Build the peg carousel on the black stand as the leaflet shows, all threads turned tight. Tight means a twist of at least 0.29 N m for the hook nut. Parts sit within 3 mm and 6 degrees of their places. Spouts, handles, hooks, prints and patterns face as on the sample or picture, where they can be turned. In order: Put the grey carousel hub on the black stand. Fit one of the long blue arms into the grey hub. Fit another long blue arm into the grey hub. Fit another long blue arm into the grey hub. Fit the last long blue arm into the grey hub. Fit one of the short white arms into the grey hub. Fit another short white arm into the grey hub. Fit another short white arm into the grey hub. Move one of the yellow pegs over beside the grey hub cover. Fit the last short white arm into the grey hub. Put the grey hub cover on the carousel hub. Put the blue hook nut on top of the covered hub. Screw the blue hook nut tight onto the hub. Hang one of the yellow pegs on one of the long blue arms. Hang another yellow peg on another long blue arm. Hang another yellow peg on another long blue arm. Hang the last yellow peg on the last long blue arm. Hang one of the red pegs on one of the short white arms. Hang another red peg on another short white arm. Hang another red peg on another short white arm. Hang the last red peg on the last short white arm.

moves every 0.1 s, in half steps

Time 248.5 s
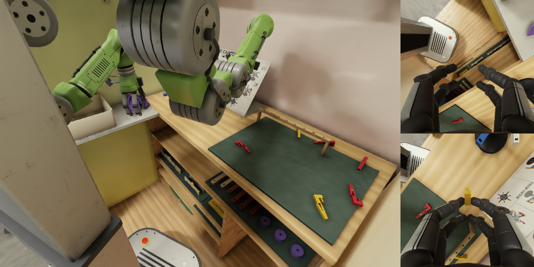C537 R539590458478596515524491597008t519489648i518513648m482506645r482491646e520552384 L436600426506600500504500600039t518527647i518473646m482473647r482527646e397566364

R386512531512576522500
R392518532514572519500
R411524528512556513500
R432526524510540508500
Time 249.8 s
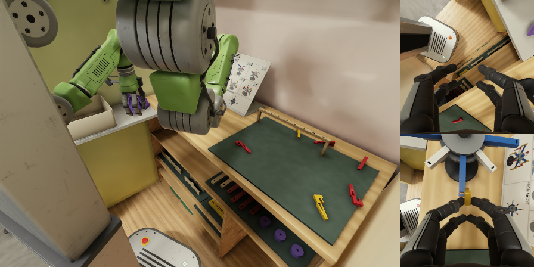C537 R513600468479591537571488569007t519489648i518513648m482506645r482491646e505573377 L436600427506600500504500600039t518527647i518473646m482473647r482527646e397566364

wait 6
R501498498
R503498499
hold
hold
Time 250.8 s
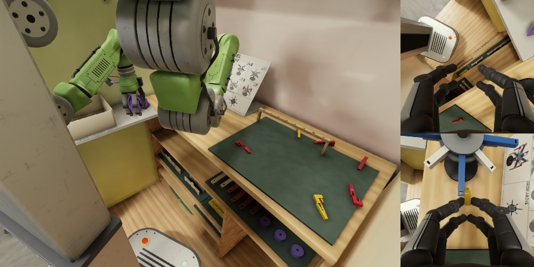C537 R513600468479591537571488569007t519489648i518513648m482506645r482491646e505573377 L436600427506600500504500600039t518527647i518473646m482473647r482527646e397566364

hold
hold
hold
hold
hold
hold
R496500498
R496500500500502500500
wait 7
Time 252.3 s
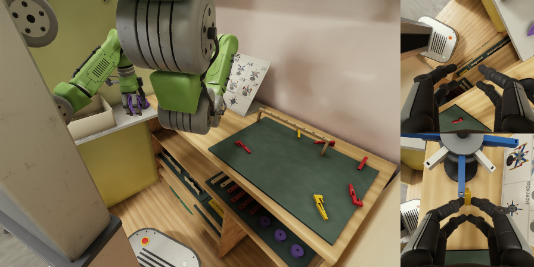C537 R512600468480591537572488569007t519489648i518513648m482506645r482491646e505573377 L436600427506600500504500600039t518527647i518473646m482473647r482527646e397566364

R489498495
R481500494
R483500495501498498500
R490500498
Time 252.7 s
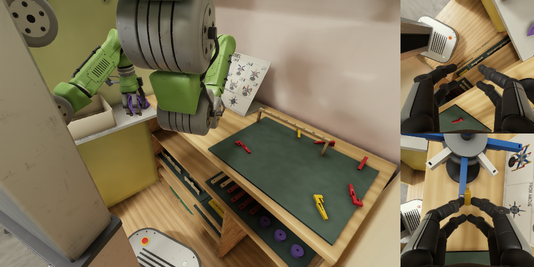C537 R510600468480591537571488569007t519489648i518513648m482506645r482491646e503574376 L436600427506600500504500600039t518527647i518473646m482473647r482527646e397566364

R494502498
R499502497
R501504498
R501506498
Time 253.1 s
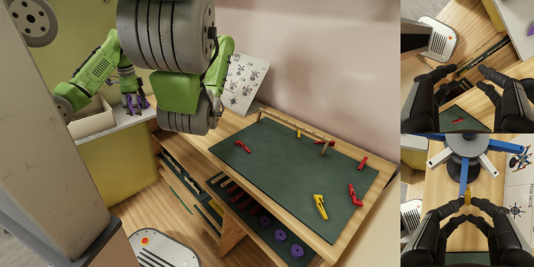C537 R509601468480591537571487569007t519489648i518513648m482506645r482491646e503574376 L436600427506600500504500600039t518527647i518473646m482473647r482527646e397566364

R499508497
R499510497
R499512497
R499510497
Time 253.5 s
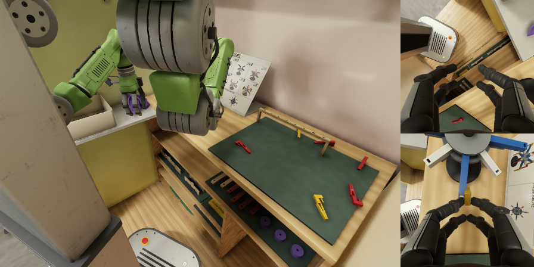C537 R509604468480591537571487569007t519490648i518513648m482506645r482491646e503575376 L436600427506600500504500600039t518527647i518473646m482473647r482527646e397566364

hold
R499502497
R499502497
hold
hold
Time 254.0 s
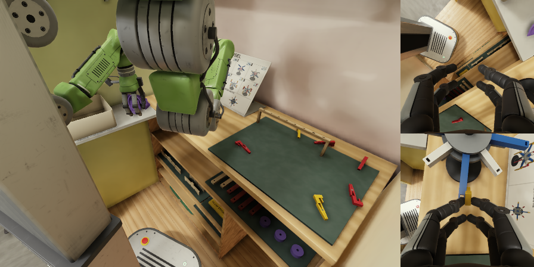C537 R509604468480591537571487569007t519490647i518513648m482506645r482491646e503575375 L436600426506600500504500600039t518527647i518473646m482473647r482527646e397566364

hold
hold
R499502497500500500500
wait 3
R500498500496500498500
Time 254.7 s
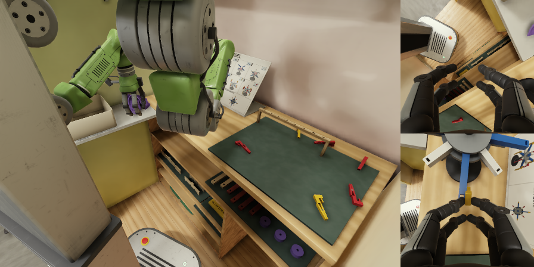C537 R509604468480591537571488569007t519490647i518513648m482506645r482491646e503575375 L436600426506600500504500600039t518527647i518473646m482473647r482527646e397566364

R502496501493500495500
R504492502489502491500
R504488502483502489500
R502484501476502486500
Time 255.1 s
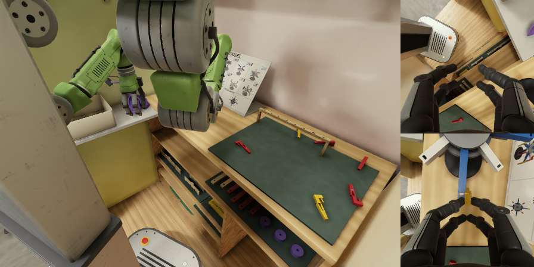C537 R510603468486595527571491570007t519490647i518513648m482506645r482491646e503571380 L436600427506600500504500600039t518527647i518473646m482473647r482527646e397566364

R501482498472504484500
R499480497470506483500
R497482497470506483500
R497482497469506485500
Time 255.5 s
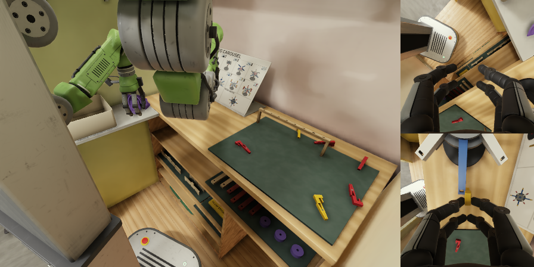C537 R511599467499600505573498568007t519490647i518513648m482506645r482491646e500560390 L436600427506600500504500600039t518527647i518473646m482473647r482527646e397566364

R497484497471506486500
R495486496477504488500
R496490494482504491500
R498492495490504494500
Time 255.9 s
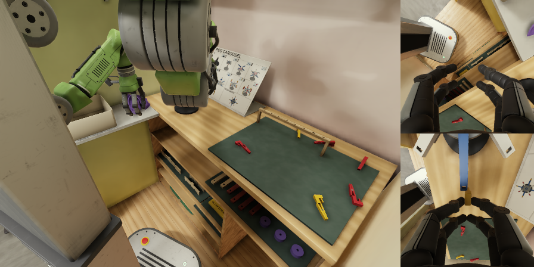C537 R510597466507599488576503565007t519490647i518513648m482506645r482491646e498549398 L436600427506600500504500600039t518527647i518473646m482473647r482527646e397566364

R498494495494502498500
R500498496
hold
hold
hold
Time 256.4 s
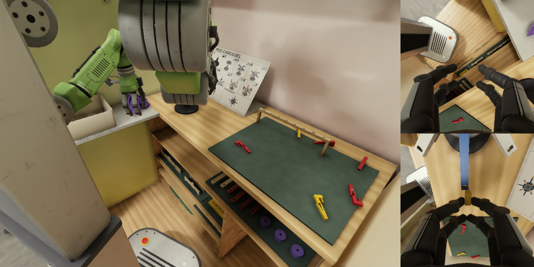C537 R510597466507599486576504565007t519490647i518513648m482506645r482491646e497547399 L436600427506600500504500600039t518527647i518473646m482473647r482527646e397566364

hold
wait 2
R493498497503500497500
R484498498506498496500
R486498498505498498500
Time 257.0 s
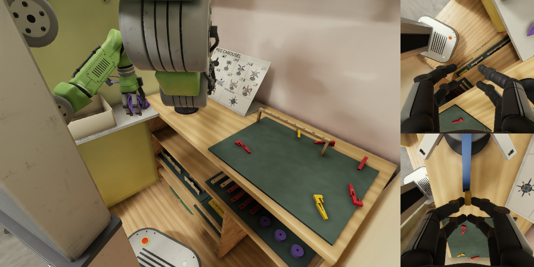C537 R508597466509599489576501565007t519490647i518513648m482506645r482491646e496549398 L436600427506600500504500600039t518527647i518473646m482473647r482527646e397566364

R491500496503500499500
R497502497
R499504497
R501504498
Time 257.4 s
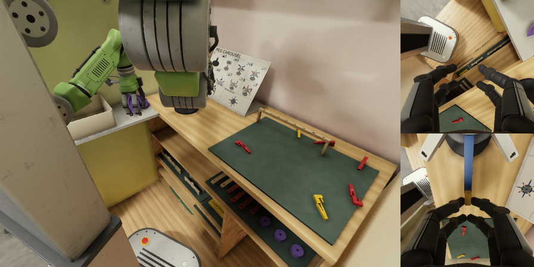C537 R507598466509599490576500565007t519490647i518513648m482506645r482491646e495550397 L436600427506600500504500600039t518527647i518473646m482473647r482527646e397566364

R501504498
R502508496
R500510496
R499510497
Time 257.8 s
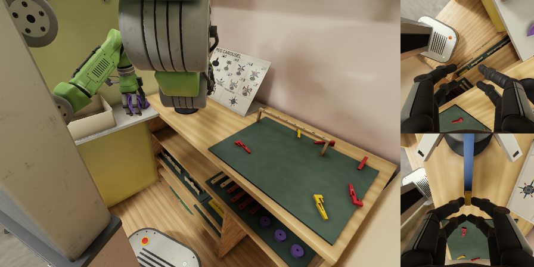C537 R507600466509599489576500565007t519490647i518513648m482506645r482491646e495551397 L436600427506600500504500600039t518527647i518473646m482473647r482527646e397566364

R499508497
R501504498
hold
hold
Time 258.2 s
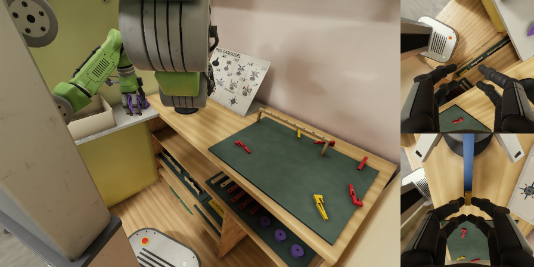C537 R507601467509599490576500565007t519490647i518513648m482506645r482491646e495552397 L436600427506600500504500600039t518527647i518473646m482473647r482527646e397566364

hold
R500500496t500502499i501496499
R500502496t500499500i500499500r500501500
Ri500501500m500501500r500499500
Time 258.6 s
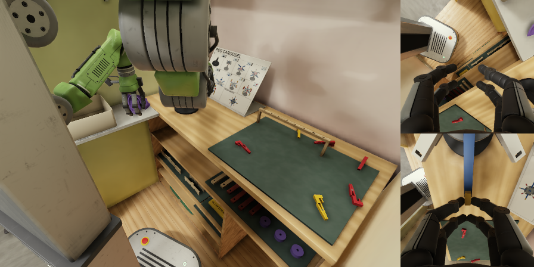C537 R507601466509599490576500565009t519489648i518514648m482506645r482491646e495552397 L436600427506600500504500600039t518527647i518473646m482473647r482527646e397566364

R501500498t500499500i500502500m500502500r500498500
Rt500498500i500503500m500503500r500497500
R501496498t500497500i500503500m500504500r500496500
R502478494t500492499i500507499m500510500r500491500
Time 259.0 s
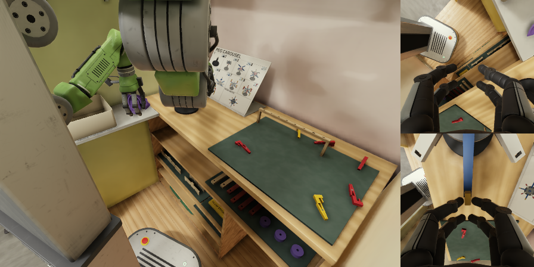C537 R507601466509599489576500565015t519486648i518517648m482509645r482488646e495552397 L436600427506600500504500600039t518527647i518473646m482473647r482527646e397566364

R506460490t500488499i500511499m500515501r500486500
R519454473500498500500i500509499m500514501
R538458455500492500500i500505500
R562476432500480500500i500501500
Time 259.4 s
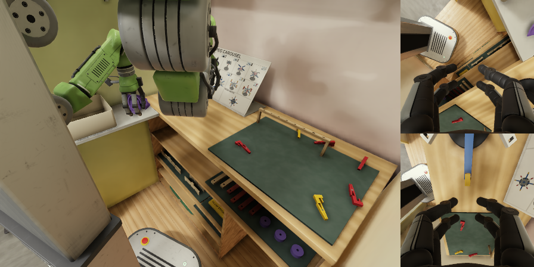C537 R513592460510599491573499569034t519475647i518526647m482524646r482476646e497549393 L436600427506600500504500600039t518527647i518473646m482473647r482527646e397566364

R581492412502466501500m500502500
R590508401501450503500
R593516398499436502500
R593520400498430504500
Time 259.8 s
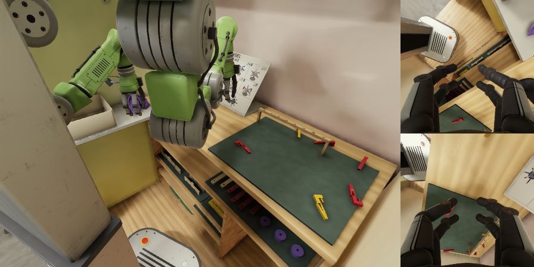C537 R533594439510599497540499592035t519475647i518525647m482525646r482475646e503555374 L436600426506600500504500600039t518527647i518473646m482473647r482527646e397566364

R591522403498430504500
R589524403498428504500
R590526401499428502500
R590526401497430501500
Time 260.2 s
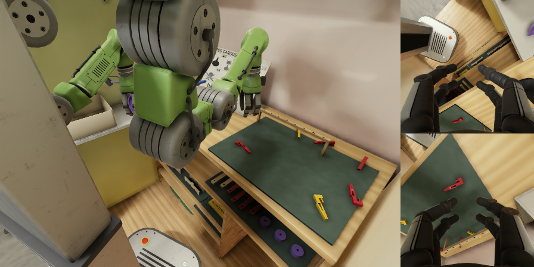C537 R552599418508600502487499599035t519475647i518525647m482525646r482475646e507560357 L436600426506600500504500600039t518527647i518473646m482473647r482527646e397566364

R588524400497430503500e515494448
R586524399497430503500e516496455
R583526396497430503500e520508463
R578528394495430502500
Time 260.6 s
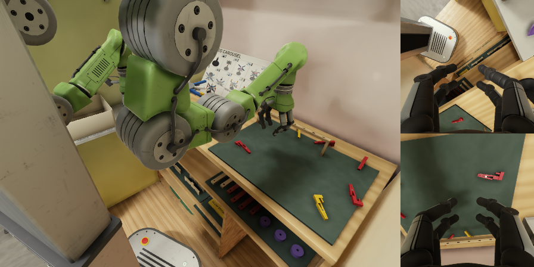C537 R571605396503600504439499579035t519475647i518525647m482525646r482475646e511561347 L436600426506600500504500600039t518527647i518473646m482473647r482527646e397566364

R572524391496430500500
R568526387496430500500e518504471
R562528385496430500500
R559532386496432500500
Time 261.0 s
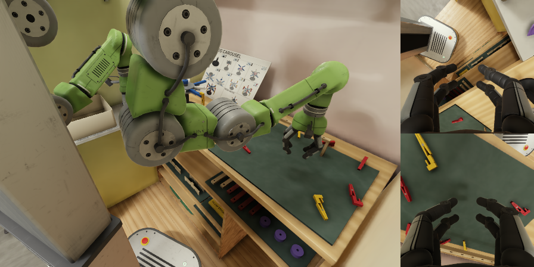C537 R586611372500600503407499537035t519475647i518525647m482525646r482475646e516561340 L436600426506600500504500600039t518527647i518473646m482473647r482527646e397566364

R555534391496436498500
R546542402496450498500
R536548422496466498500
R524544451496482498500
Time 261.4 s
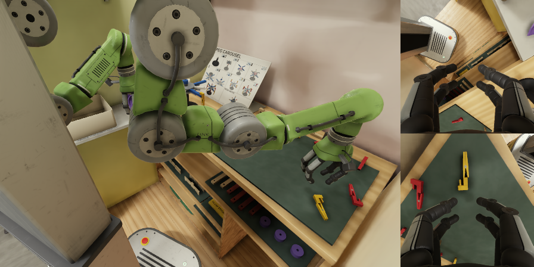C537 R596621352499600501400499505035t519475647i518525647m482525646r482475646e521562335 L436600426506600500504500600039t518527647i518473646m482473647r482527646e397566364

R512538475
R505528489
R500518496
hold
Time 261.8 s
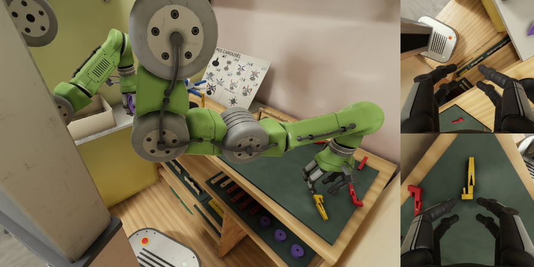C537 R597627350499600500400499504035t519475647i518525647m482525646r482475646e522564334 L436600426506600500504500600039t518527647i518473646m482473647r482527646e397566364

R498500499
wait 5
R496498500
hold
hold
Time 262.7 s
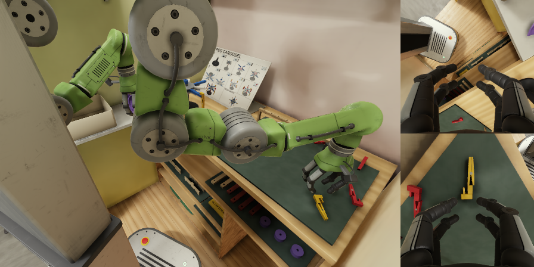C537 R597627350500600500400500504035t519475647i518525647m482525646r482475646e521564335 L436600426506600500504500600039t518527647i518473646m482473647r482527646e397566364

hold
R497516501501500498500
R497532501
R498532499
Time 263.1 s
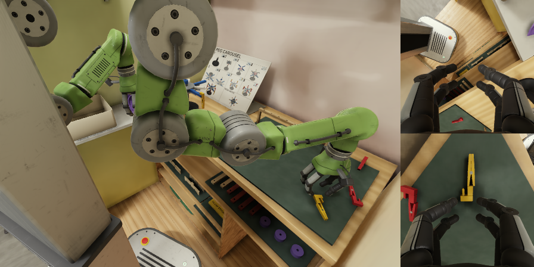C537 R597631350500600500400500504035t519475647i518525647m482525646r482475646e521566335 L436600426506600500504500600039t518527647i518473646m482473647r482527646e397566364

R498522499
R498512499
R499504497
hold
R498500499
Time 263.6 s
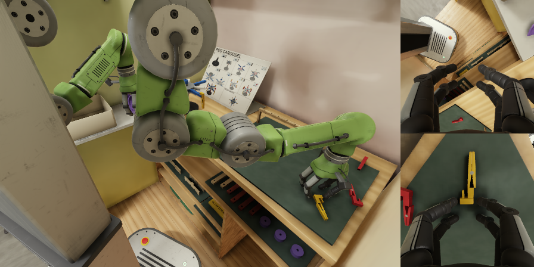C537 R597634350500600500400500504035t519475647i518526647m482525646r482475646e521567334 L436600426506600500504500600039t518527647i518473646m482473647r482527646e397566364

hold
R498500499
Rt500503500i500496500m500498500r500502501
Rt500505500i500494500m500495500r500504501
Rt500505500
Rt500505500i500494500m500495500r500505500
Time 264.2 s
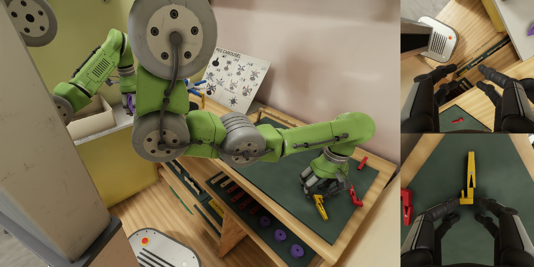C537 R596634350500600500400500504028t519479647i518523647m482522646r482478647e521567335 L436600426506600500504500600039t518527647i518473646m482473647r482527646e397566364

Rt500505500i500494500m500495500r500506500
Rt500505500i500493499m500495500r500506499
Rt499505500i500493499m500495500r500506500
Rt499500500i500497499m500495500r500506500
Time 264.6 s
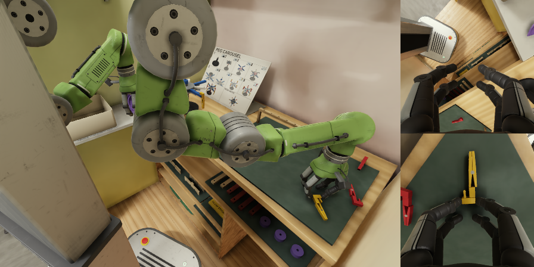C537 R596634350500600500400500504023t519483647i518523648m482516646r482484647e521567335 L436600426506600500504500600039t518527647i518473646m482473647r482527646e397566364

Rm500495500r500505500
Rm500495500r500506500
Ri500498499m500495500r500506500
Rm500495500r500505500
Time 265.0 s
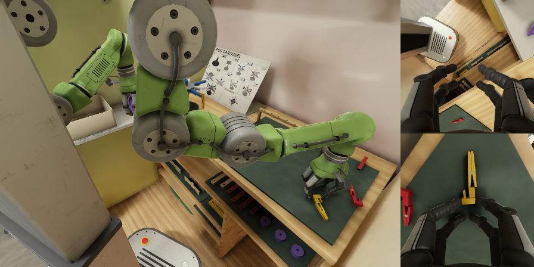C537 R596634350500600500400500504024t518483647i518523647m482511647r482490647e521567335 L436600426506600500504500600039t518527647i518473646m482473647r482527646e397566364

Rm500495500r500506499
Ri500499500m500495500r500504500
Rt500504499i500495499m500497499r500504499
Rm500497498r500503498
Ri500495499r500504498
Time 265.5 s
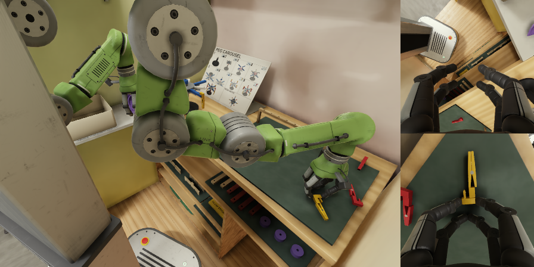C537 R597634350500600500400500504023t518484647i518522647m482507647r482494647e521567335 L436600426506600500504500600039t518527647i518473646m482473647r482527646e397566364

hold
hold
R498492499
R498482499
R497472501
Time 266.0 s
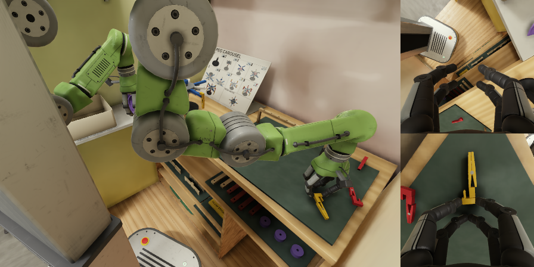C537 R597631350500600500400500504022t518484647i518522647m482508646r482494646e521567334 L436600426505600500504500600039t518527647i518473646m482473647r482527646e397566364

R494466504500494500500
R490462513500478500500
R484466524500460500500
R477472536500438500500
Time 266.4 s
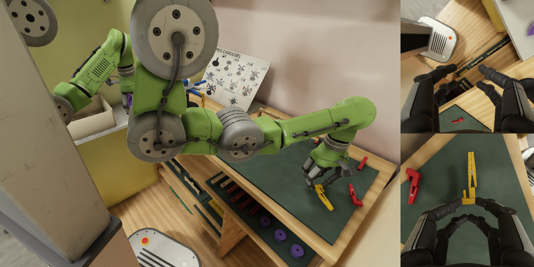C537 R594624354500600500402500482022t518484647i518522647m482508646r482494646e520564335 L436600426505600500504500600039t518527647i518473646m482473647r482527646e397566364

R470476546500422500500
R465482555500416500500
R462486562500414500500
R461490564500412500500e485506516 Le500498500
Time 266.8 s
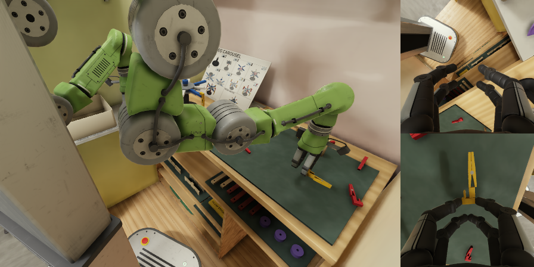C537 R587621367501600500433500426022t518484647i518522647m482508646r482494646e516561338 L436600426505600500504500600039t518527647i518473646m482473647r482527646e397566364

R461494564500412500500e488506514
R461496564502414501500e490508515 Le500496500
R464496563502414501500e493504517
R464498563500412500500
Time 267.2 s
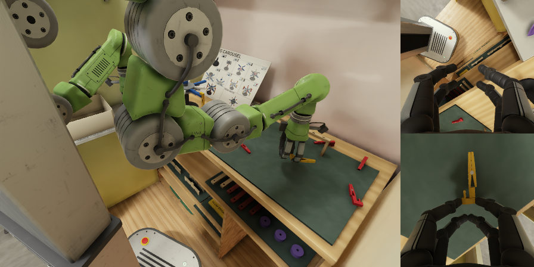C537 R579620381500600500493500400022t518484647i518522647m482508646r482494646e513563341 L436600426505600500504500600039t518527647i518473646m482473647r482527646e397565364

R465498566500412500500
R468500567500416500500
R470498568502422501500
R475500567502440501500
